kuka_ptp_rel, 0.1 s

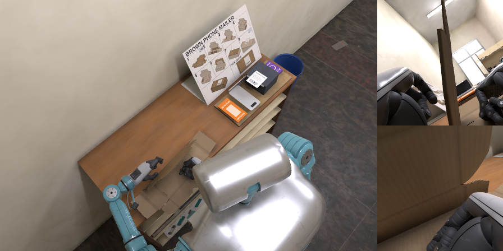R joints -20 6 -32 120 -32 -30 96, 367 -15 9, 45 74 -50, 86 -52 0, 0, tips 21 44 80, 19 39 120, 6 44 74. L joints 26 17 -18 82 104 -78 -72, 425 44 68, -13 -73 -67, -11 68 -72, 29, tips 16 -17 107, 16 -78 108, 6 -44 74. Torso joints 332. Base. Camera -9 198 1223, 38 -29 -88, -69 -72 -6

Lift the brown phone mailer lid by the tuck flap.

L: PTP_REL {A1 2.21, A2 -0.59, A3 -0.26, A4 -2.68, A5 -0.21, A6 -0.64, A7 -1.01}
L: GRIP(29.4)
